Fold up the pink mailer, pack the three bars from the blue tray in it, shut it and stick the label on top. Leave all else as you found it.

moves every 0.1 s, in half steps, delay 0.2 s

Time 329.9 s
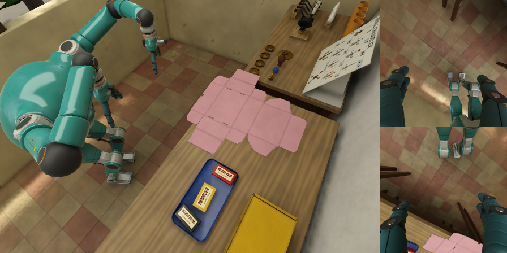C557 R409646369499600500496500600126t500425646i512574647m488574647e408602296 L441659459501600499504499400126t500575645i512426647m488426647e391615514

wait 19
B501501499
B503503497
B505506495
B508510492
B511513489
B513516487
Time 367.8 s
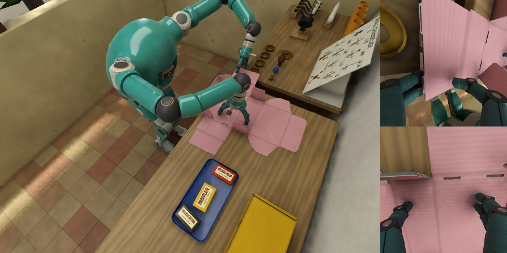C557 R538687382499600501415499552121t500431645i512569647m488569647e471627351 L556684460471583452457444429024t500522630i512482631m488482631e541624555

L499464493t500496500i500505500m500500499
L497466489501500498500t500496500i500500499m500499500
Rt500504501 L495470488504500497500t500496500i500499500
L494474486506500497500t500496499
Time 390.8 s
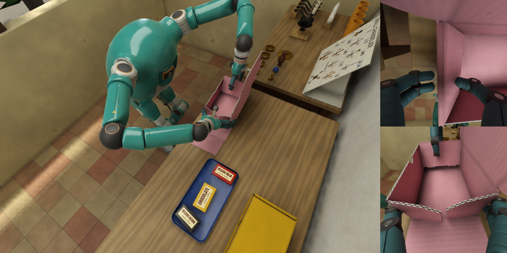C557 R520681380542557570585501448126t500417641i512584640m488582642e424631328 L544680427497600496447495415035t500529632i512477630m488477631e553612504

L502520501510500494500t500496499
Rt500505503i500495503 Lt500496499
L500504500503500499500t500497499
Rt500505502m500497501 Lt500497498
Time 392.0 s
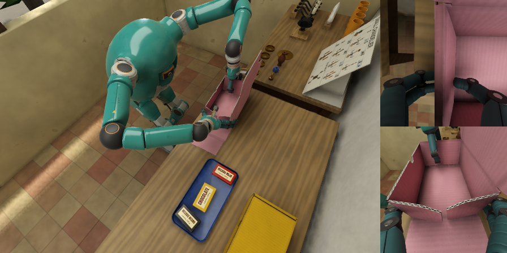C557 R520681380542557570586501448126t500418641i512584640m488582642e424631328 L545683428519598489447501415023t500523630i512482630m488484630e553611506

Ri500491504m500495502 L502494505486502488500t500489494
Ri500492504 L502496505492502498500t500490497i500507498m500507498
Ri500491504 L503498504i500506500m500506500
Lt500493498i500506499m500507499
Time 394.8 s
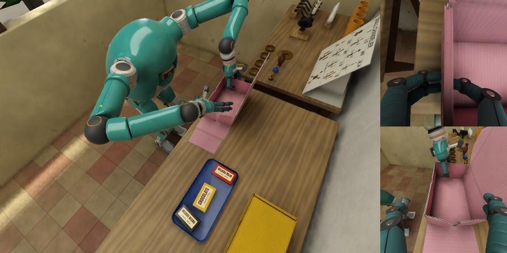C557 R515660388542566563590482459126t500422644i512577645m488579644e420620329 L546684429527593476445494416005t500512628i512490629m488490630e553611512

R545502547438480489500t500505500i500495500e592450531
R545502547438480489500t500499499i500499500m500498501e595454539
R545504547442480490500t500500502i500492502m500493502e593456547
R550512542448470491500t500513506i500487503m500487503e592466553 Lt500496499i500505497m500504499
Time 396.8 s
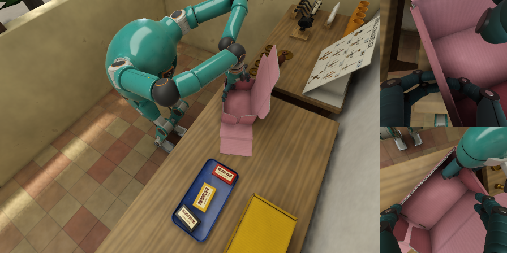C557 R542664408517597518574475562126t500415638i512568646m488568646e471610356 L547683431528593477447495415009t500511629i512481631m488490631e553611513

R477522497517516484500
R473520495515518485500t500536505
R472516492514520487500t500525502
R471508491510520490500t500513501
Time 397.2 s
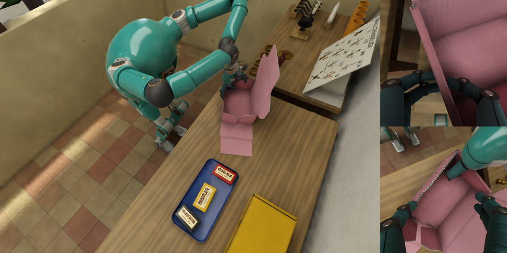C557 R536663407522596517580472553103t500448648i512568646m488568646e464607351 L546683430528593477447495415009t500511629i512481631m488490631e553611513

R467496489508518493500t500502501
R468480488506514497500t500495501
R486462472504500497500t500489500
R504454463504486497500t500481498 Lt500494496i500509496m500505497
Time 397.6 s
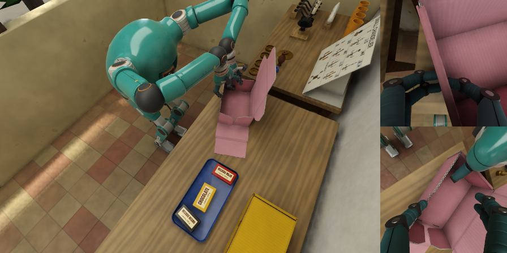C557 R529662404528594517585467541094t500457649i512568646m488568646e457605346 L546683429528593476446495416007t500512629i512485631m488491630e553611512

R509468475503488499500t500479496 Lt500494497i500507497
R505490491t500484496 Lt500495497
R500500500500498500500t500491498 Li500506497m500504498
Rt500496499
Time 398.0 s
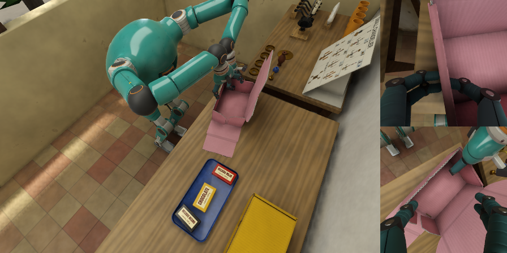C557 R530655399528594520582466546115t500435646i512568646m488568646e454605345 L546683429527593476445495416007t500512629i512486631m488491630e553611512

Lt500495498
hold
Lt500496498
hold
R504502497 Li500505498m500503499
R524512481500504500500e509502505
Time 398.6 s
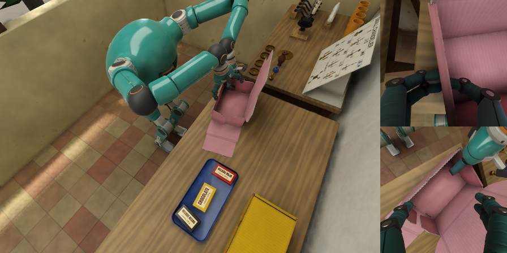C557 R530655399528594520582466546119t500431645i512568646m488568646e454605344 L546683429527593476445495416007t500512629i512486631m488491630e553611512

R543526466498508499500
R532546474498508499500 Li500505497
R510560490500506500500
R487544507500504500500
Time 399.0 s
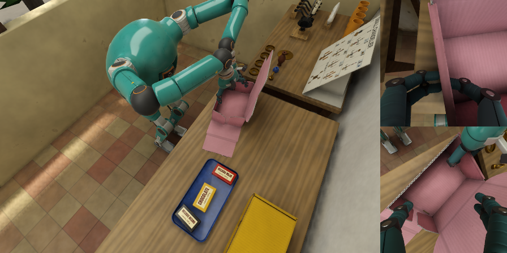C557 R536661395529594518584466543119t500431645i512568646m488568646e456608345 L546683429527593476445495416007t500512629i512486631m488491630e553611512

R475522516
R469506520500502500500
R466502521e486486497
R466500521500502500500
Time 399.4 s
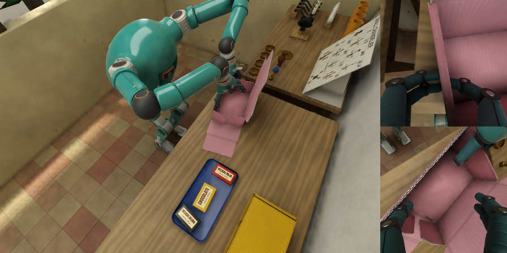C557 R532667397529594517585466541119t500431645i512568646m488568646e455610343 L546683429527593476445495416007t500512628i512486631m488490630e553611512

R469500520
R482502513t500499500
R498500504500498500500
R531498494500486500500
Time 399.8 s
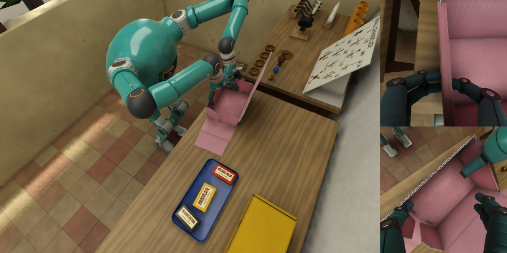C557 R526667401530594517585466540119t500432646i512568646m488568646e452608343 L546684429527593476445495417006t500512628i512488630m488490631e553611512

R561496487502474501500
R569498503502472501500
R563502522501474498500
R554506540501478498500e553510537
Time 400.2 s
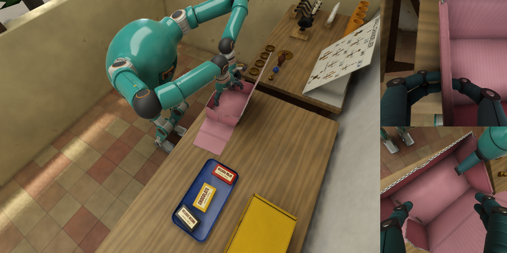C557 R536667400526594522578466552120t500431645i512568646m488568646e459611346 L546684429527593476445495416006t500512628i512488630m488490631e553611512

R543510548500484500500
R524506531
hold
R500500500501500498500
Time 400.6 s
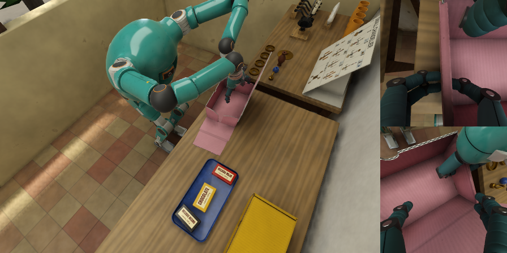C557 R545668409523594525571466562120t500431645i512568646m488568646e469613353 L546684429527593476445495416006t500512628i512488630m488490631e553611512

Lt500496499i500503500m500505498
hold
hold
R503510504500496500500 Lt500497499
R504522509498492499500 Li500502499m500504498
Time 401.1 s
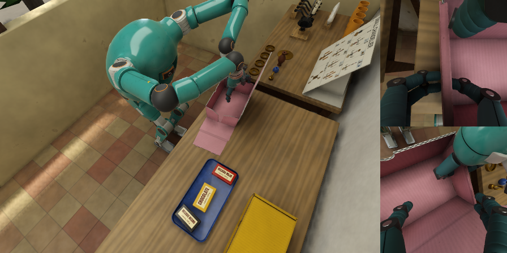C557 R545668409524594526571465561120t500431645i512568646m488568646e469613353 L546683429527593476445495416006t500512628i512488631m488490631e553611512

R503526506 Lt500498500m500503498
R500524500 Li500501499
R498524495 Lt500499500
R498526492 Lt500498499
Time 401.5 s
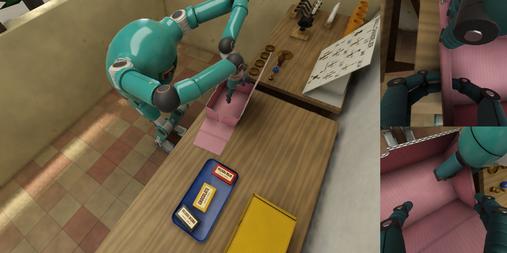C557 R545672410523594526568466564120t500431645i512568646m488568646e470616353 L546683429527593476445495416006t500512629i512488631m488490631e553611512

R498532492m500498501
R498538492i500494503
R498542492i500491504m500493503 L501502498
R497542489i500487505m500489504 Li500502499m500504498
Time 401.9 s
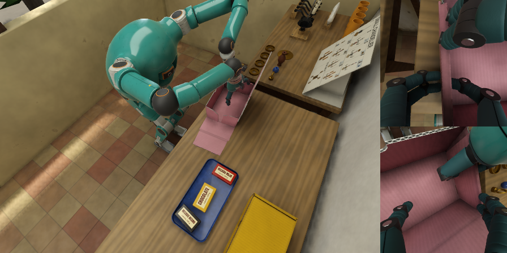C557 R545675409526592528567462564126t500430645i512576643m488575644e468618351 L546683429527593476445495416006t500512629i512488630m488490631e553611512

R498538490i500483506m500485505
Ri500479507m500482505 Lt500497499
Ri500477508m500480506
Ri500475508m500478506
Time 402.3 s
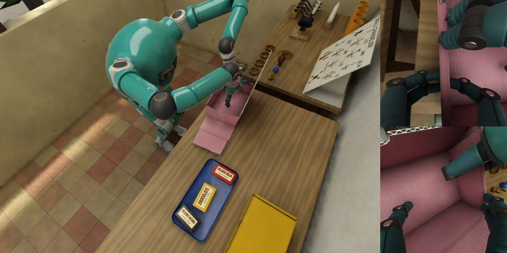C557 R544677408528591530565459563126t500430645i512580642m488579643e467620349 L546684429527593476445495416006t500512629i512488630m488490631e553612512

Ri500473508m500477506
Ri500472508m500476506
Ri500471508m500475506
Ri500467509m500501500
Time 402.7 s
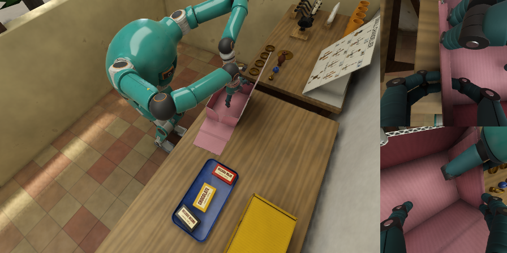C557 R545677408528591530565458563125t500430645i512578643m488568646e467620349 L546684429527593476445495416006t500512629i512488630m488490631e553612512

Ri500464509m500511498
Ri500461509m500512498
Ri500459509m500507498
Ri500457509
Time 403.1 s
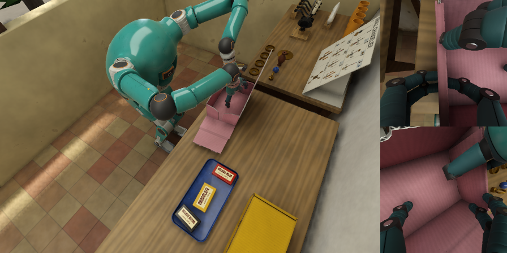C557 R545677408528591530565459563123t500431646i512580642m488563648e467620349 L546684429527593476445495416006t500511629i512487630m488489631e553612512

Ri500455508
Ri500453508m500501500
Ri500452507
R497534496i500451506 L501502498500498500500t500499499i500502499m500503498
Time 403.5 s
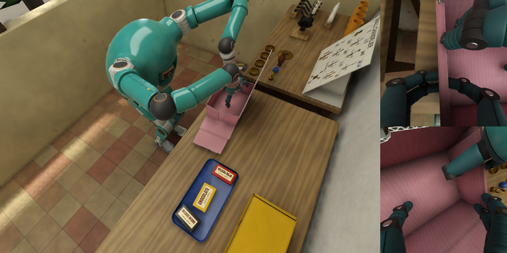C557 R545677408528591531565458563125t500430645i512577643m488567646e467620349 L546683429527593476445495416006t500511629i512487630m488489631e553612512

R498538495i500450506 L498502499500490500500t500499500i500501500m500501500
R497542494i500449505 L496502498500486500500t500501500i500499500m500499500
R497546494i500449505 L496502498t500502500i500497500m500498500
R497546494e523496521 L497502496t500504500i500496500m500497500
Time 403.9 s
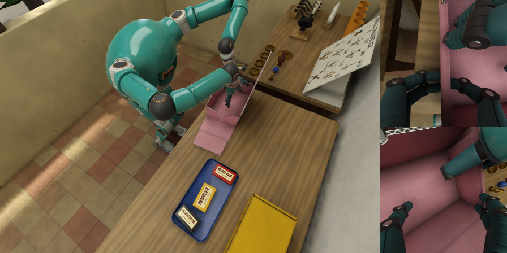C557 R545676408529590531565457563124t500430645i512575644m488568647e466620348 L545684429528593477449495414007t500512629i512487631m488489631e553611511

Ri500448505 L501500494t500506500i500494500m500495499
R497540496 Lt500506500i500495500m500494499
R499522502 L506502501499500502500i500497500m500495499
R502502505 L508500506496502503500i500499500m500498500
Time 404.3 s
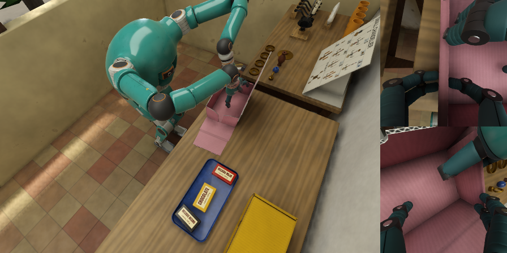C557 R545677408530590532565456562124t500430645i512575644m488568647e466619348 L544683429529593478451495413017t500517629i512482631m488483631e553611510

R502486510 L508494506496502503500i500501500
R495472502 L504486502496502503500
R477456474492498511500i500465500 L499476497494502503500m500501500
R464442449494496506500i500489500e465468481 L500470500494502506500
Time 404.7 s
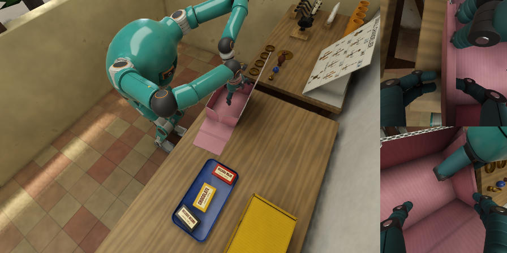C557 R546672410527592529567461563113t500431646i512554650m488568647e469616352 L546683430527593476450492414023t500520630i512481631m488480631e553611513

R452434436496496503500i500528499e444466468 L502464501497504519500
R452450441496496503500i500535498e446478469 L502460501499504531500
R473474465499496502500i500530496e468488483 L500456500501504537500
Re491498495 L501456498505502537500
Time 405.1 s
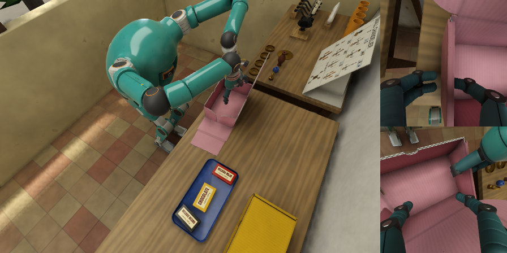C557 R537660399523594527567465566109t500430646i512545651m488568647e458610345 L545675430517595472449484415022t500520629i512481631m488481631e552610519

L503458499509500534500
Ri500503499 L498462495508500527500
L489476483504502514500
R498500499 L483490473
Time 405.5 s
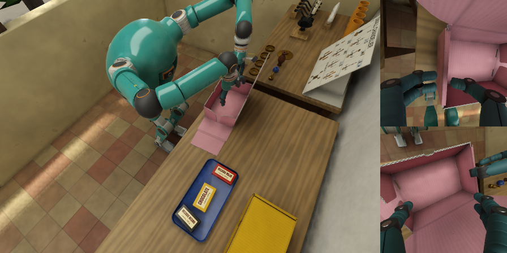C557 R535658396522594527566465567119t500431646i512567647m488568647e457610345 L545666430491597476454475415022t500520629i512481631m488481631e552609518

L483504468
L487514473
L494520486
L497524496
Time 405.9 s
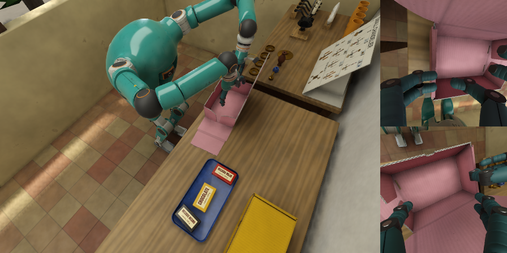C557 R535658396522594527566465567120t500430645i512568647m488568647e457610345 L541664424487597477454474415022t500520629i512481631m488481631e552609512

L499526502
L499524502e501504498
L499532502i500498501e502506496
L498538499501500503500i500497503m500497503e505514496
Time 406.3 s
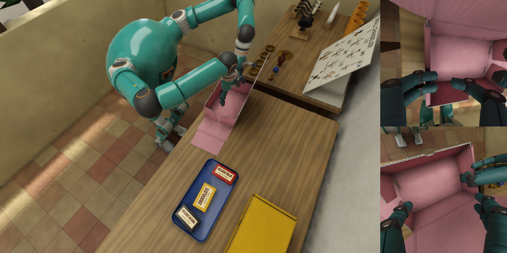C557 R535657396522594527566465567120t500430645i512568647m488568647e457610345 L541668423488597477454474415020t500520629i512483629m488483629e553610511

L498540499i500495504m500495504e504514500
L498540499i500494506m500494506
R504502497 L496540498i500492507m500493507
Li500492508m500492508
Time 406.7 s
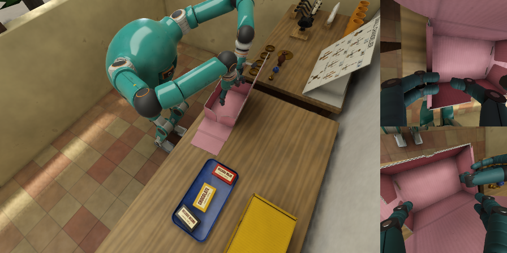C557 R535658396522594527566465567120t500430645i512568647m488568647e457610345 L541669423489597477454474415017t500520629i512486626m488485625e553610511

Li500491509m500492509
Li500490509m500491509
Li500488510m500490510
Li500487510m500488511
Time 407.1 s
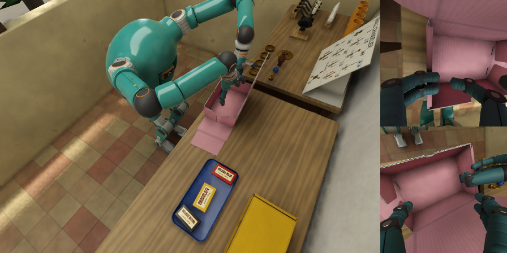C557 R535658396522594527566465567120t500430645i512568647m488568647e457610345 L541669423489597477454475415018t500520629i512485626m488485626e553610511

Li500487510m500488511
Li500487510m500487510
R507502495 Li500486509m500487510
Li500486509
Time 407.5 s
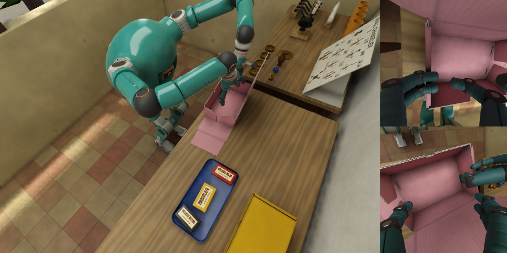C557 R535658396522594527566465567120t500430645i512568647m488568647e457610345 L541668423489597478454475415019t500520629i512484629m488483629e553609510

Lm500487509
Li500486508m500487509
Li500485508m500486509
R504502497
R494502486 L497522501
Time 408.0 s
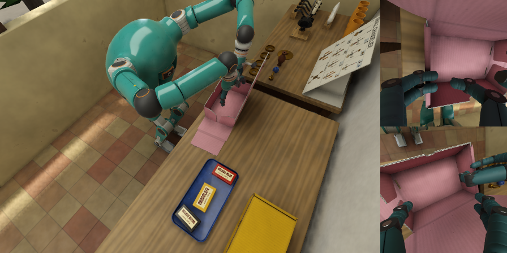C557 R535658396522594527566465567120t500430645i512568647m488568647e458610345 L541668422490597478454475415020t500520629i512483630m488483630e552609510

R478500465503498499500 L494486499499498506500i500485508m500486509
R466500453505498498500 L493468496502480505500i500486506m500487507
R462498452505498498500 L493462492504452505500i500495501m500495501
R461496454505498498500 L497470489508436502500i500508495m500508495
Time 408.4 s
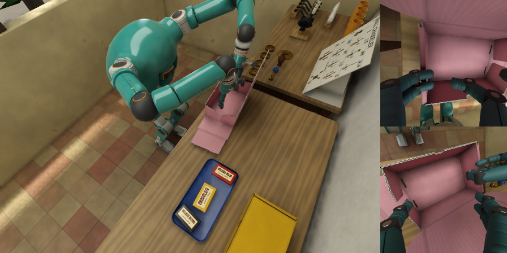C557 R531658390523593529565463566120t500430645i512568647m488568647e451611341 L540664422489597479459476412033t500520629i512470638m488470639e552608509

R461498454504498500500e449502477 L499482488512432504500i500512493m500511493e487468477
R462500452504496500500e450502480 L500488487512434504500m500509494e486468472
R462500452504496500500e449506482 L499490488512434502500i500505497
R460500452506498501500e448506483 L501492489512432502500
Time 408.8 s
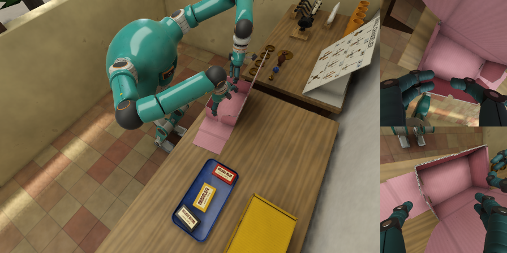C557 R523657380523592533563460566120t500430645i512568647m488568647e440613335 L540659420496598483507483402024t500520629i512479632m488479632e549601505

R462498452505498498500 L501492489512432504500m500501499
R464498453505498498500 L499492488512432504500
R463500455504498500500 L501492489512434502500
R462500452504498500500 L502492488512432502500
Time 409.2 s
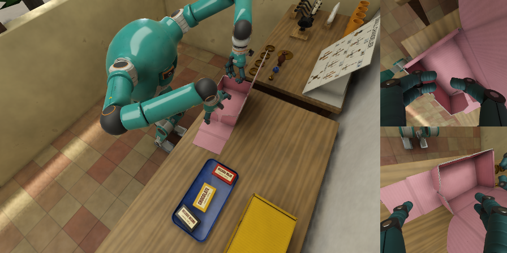C557 R514656369523590537562457566120t500430645i512568647m488568647e429614332 L540658417500600491555493417022t500520629i512481631m488481631e546597498

R462500452504496500500 L502492488512432502500
R473498465504498500500 L500494491508450502500e486486472
R487498486 Le490490488
R498500499500500500500 L500500500502496501500
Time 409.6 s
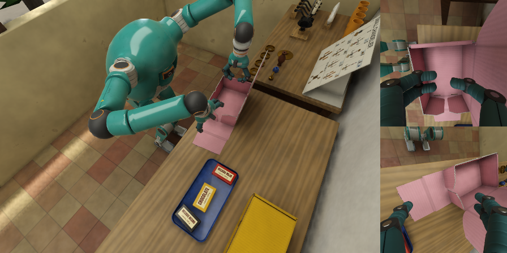C557 R506656360523588541561454565120t500430645i512568647m488568647e420616330 L540656415500600499586500450022t500520629i512481631m488481631e543593491

hold
hold
L500502500
hold
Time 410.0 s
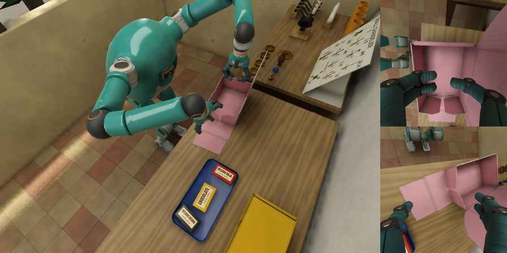C557 R506656360523588541561454565120t500430645i512568647m488568647e420616330 L540656415499600500587501451022t500520629i512481631m488481631e543593490

R497500501
R496500503
hold
hold
hold
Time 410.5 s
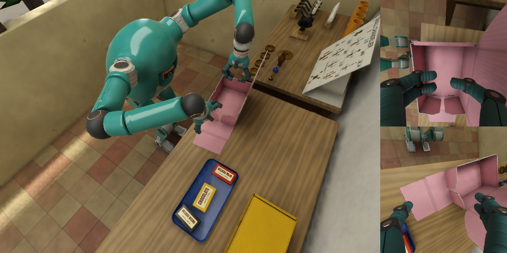C557 R506656360523588541561454565122t500430645i512569647m488569647e419616330 L540656415499600500587501451022t500520629i512481631m488481631e543593490

Ri500501500
Rt500499500i500502500m500502500
Rt500496500i500504500m500504500
Rt500495500i500505500m500505500
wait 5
R498510492495496502500t500509500i500491500m500491500 L499516497t500509501i500492500m500492500
R493518483486492504500t500512500i500488500m500488500 L499532497t500515503i500483505m500483505
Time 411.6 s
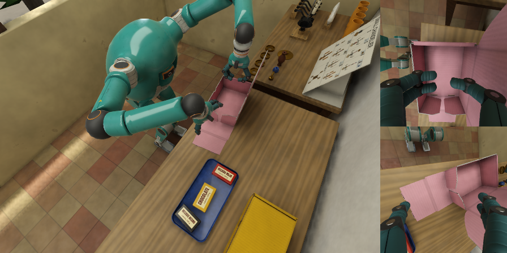C557 R506656360523588541561454565126t500425645i512574646m488574646e419616330 L540656415499600500587501451022t500520629i512481631m488481631e543593490

R492522482486492506500t500511500i500489500m500489500 L499538497t500518510i500480514m500480514
R492522482486492506500t500508500i500489500m500489500 L499538497t500519515
R492522482486490506500t500506500i500489500m500489500 L497538496
R491520484486490506500t500506500i500489500m500489500 L497538496i500494504m500494504
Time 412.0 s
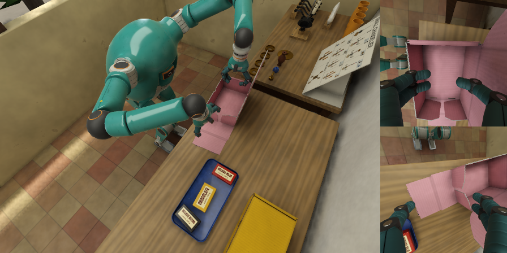C557 R504660357518592534558462572106t500438646i512561647m488561647e420616330 L540662415499600500587501451057t500536637i512462641m488462641e544596489

R492522485486492504500t500506500i500489500m500489500 L499536497
R492522485487494502500t500507500i500489496m500489496 L499536497
R494522486489494503500t500508499i500488491m500489491 L497538496
R495522488489494503500t500508500i500487485m500487485e504494502 L497536496
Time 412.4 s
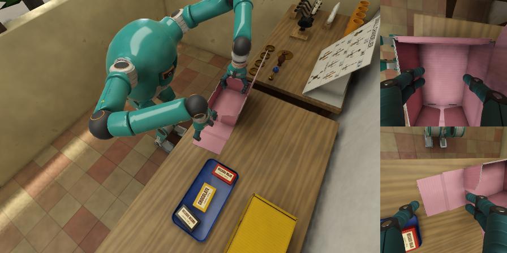C557 R502664353513596525554472579085t500445646i512547647m488547647e421617330 L540670414499600500587501451075t500547646i512455647m488455646e546600487

R495524488491496504500t500509496i500491488m500491488e502496501 L499532497e501506494
R495522488491496504500t500509492i500497493m500496493 L500526500
R495522488491494504500t500509490i500499498m500499498 L499522497
R495522488492494502500t500510488 L499524497
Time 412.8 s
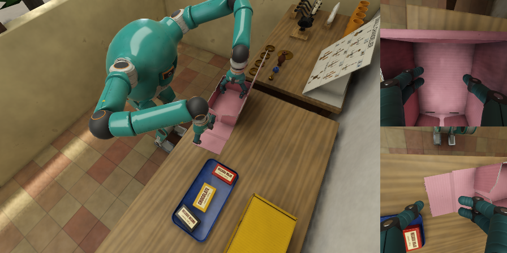C557 R501669350509598519552479583058t500456644i512532632m488532632e422617330 L539678413499600500587501451075t500546646i512454647m488454646e546602485

R497524489493496501500t500508497i500497499m500497499 L500522500
R498522495t500498502i500499499m500499499 L500520500
R499520497497500501500t500499499 L500518500
R500522496t500502497i500498499m500498499 L500518500
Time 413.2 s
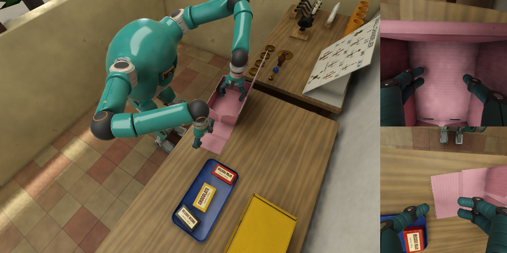C557 R500675347507599513549485586046t500467634i512530631m488530631e422618330 L539683413499600500587501451075t500546646i512454647m488454646e547604484

R500522496497500501500t500508497i500494499m500494499 L500516500
R500520496497498501500t500501497i500501500m500501500 L500518500
R500522496t500499498i500503501m500503501 L500520500
R501524494 Li500501500
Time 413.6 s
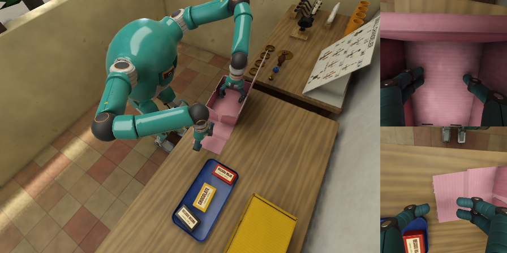C557 R500679347507599512549487586040t500470632i512527630m488527630e423619330 L539685413499600500587501451075t500546646i512454646m488454646e547605484

R503522495
R503522495499500502500 Lm500501501
R502522496 Lt500501500i500501501
R502522496
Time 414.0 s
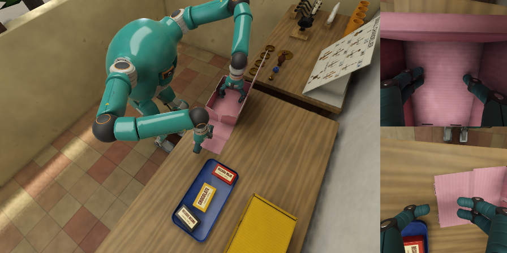C557 R500684346506599511549487586046t500468630i512531630m488531631e423621329 L539685413499600500587501451075t500546645i512454646m488454646e547605484

R502522496
R502522496
R502522496 Li500501501m500501501
R501522498
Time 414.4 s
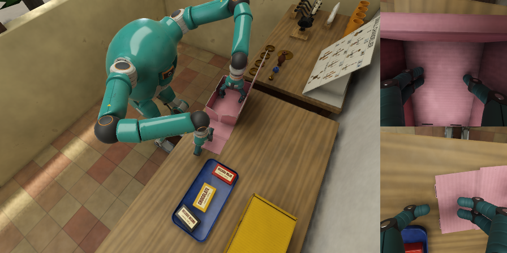C557 R500688345506599511549488586046t500468630i512531631m488531631e424623329 L539685413499600500587501451075t500547645i512454646m488454646e547605484

R503514499
R503512499500500500500 Lt500500501i500501501
R503512499 Li500501501
hold
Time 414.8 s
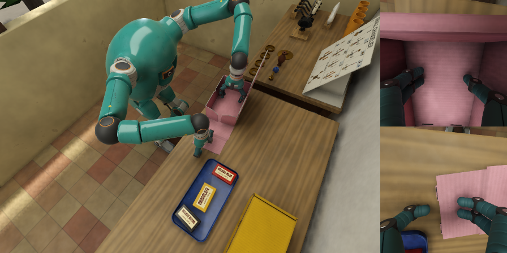C557 R500691345506599510549488586045t500468628i512531631m488531631e424624329 L539685413499600500587501451075t500547645i512455646m488455646e547605484

hold
R516506513503496499500t500499503e514494503
R526500523503494499500e525494504
R526500523t500499503
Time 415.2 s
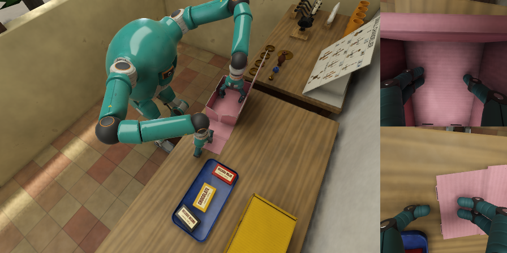C557 R500691345506599509549489587045t500468628i512531631m488531631e425623329 L539685413499600500587501451075t500547646i512455647m488455647e547605484

R517502518
R508504511 L500520500
R505504507
R504502505t500504500
